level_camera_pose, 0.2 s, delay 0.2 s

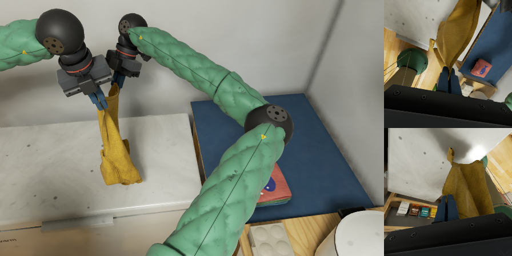R -237 614 741, -34 86 -39, 82 6 -57, 3. L -216 497 550, 17 98 10, 91 -19 36, 3. Camera 945, 2 73 69, 100 -3 0
R441653435466586461582506443003 L446624387517598510591481536003

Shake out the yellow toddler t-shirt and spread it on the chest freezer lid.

R442647436483592463594503465000 L448626383510599511595487529000
